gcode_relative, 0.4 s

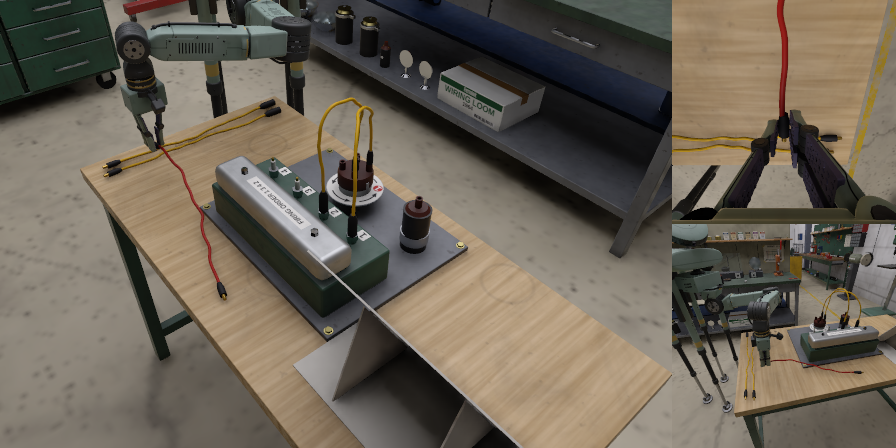R 669 -265 99, -1 -2 -100, 49 -87 1, 14. Base. Camera 1867 -32 864, -73 13 -67, 17 99 1

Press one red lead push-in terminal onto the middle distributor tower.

G91 G1 X-81.1 Y35.9 Z30.7 A5.0 B-8.9 C-0.5 S0.0
